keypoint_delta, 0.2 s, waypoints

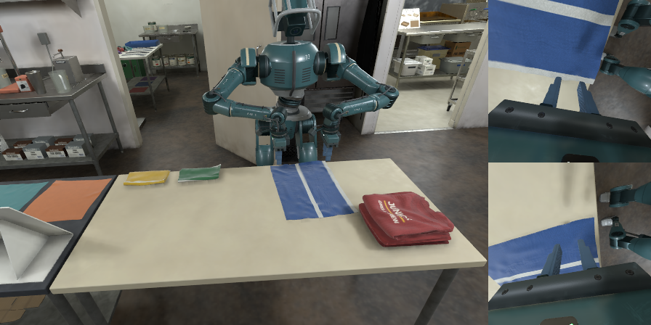R 122 647 1043, 0 100 0, -4 0 100, 32. L 341 648 1059, 0 100 1, -3 -1 100, 32. Base. Camera 1524, -3 53 85, 100 5 0

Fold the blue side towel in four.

R505483472501501494500501506 L501483472499500506500499494 B500500500
